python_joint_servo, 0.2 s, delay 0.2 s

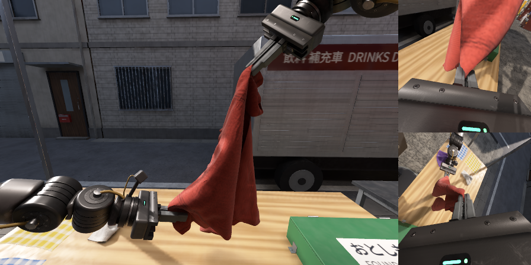R joints 157 22 -132 61 -1 83 73, 506 -124 1443, 12 70 -71, 62 50 61, 3. L joints 118 46 -120 130 -2 -4 -79, 478 46 1067, 27 -90 -35, -96 -29 0, 3. Torso joints 634. Base. Head 0 14. Camera 143 0 1381, 97 0 -24, 0 -100 0
right.servo_j([2.742, 0.380, -2.309, 1.073, -0.024, 1.455, 1.277])
right.gripper.move(0.003)
left.servo_j([2.061, 0.795, -2.101, 2.266, -0.030, -0.065, -1.386])
left.gripper.move(0.003)
torso.move(0.634)
base.move(0.000, 0.000, 0.000)
head.move(-0.001, 0.245)

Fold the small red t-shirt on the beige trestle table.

right.servo_j([2.829, 0.446, -2.376, 1.181, -0.139, 1.489, 1.388])
right.gripper.move(0.005)
left.servo_j([2.326, 0.874, -2.120, 2.204, -0.233, 0.285, -1.269])
left.gripper.move(0.005)
